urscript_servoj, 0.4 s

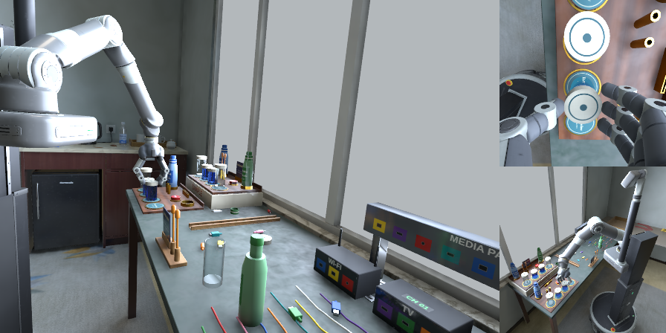R joints -86 54 -14 96 9 37 26, 208 557 114, 3 1 -100, 89 45 3, 54, tips 0 -39 176, 30 35 177, 0 38 178, -30 35 177. Torso joints 877. Base. Camera 628 -779 421, 3 99 -15, 100 -2 8
servoj([-1.5031, 0.9398, -0.2378, 1.6709, 0.1601, 0.6390, 0.4542])
rq_move(165)
set_thumb([0.000, -0.039, 0.176])
set_index([0.030, 0.035, 0.177])
set_middle([0.000, 0.038, 0.178])
set_ring([-0.030, 0.035, 0.177])
set_torso([0.877])
set_base([0.000, 0.000, 0.0000])

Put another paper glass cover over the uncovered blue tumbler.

servoj([-1.4985, 0.9550, -0.2333, 1.6637, 0.1647, 0.6284, 0.4550])
rq_move(168)
set_index([0.030, 0.036, 0.178])
set_ring([-0.030, 0.036, 0.178])
set_base([0.000, 0.000, -0.0002])
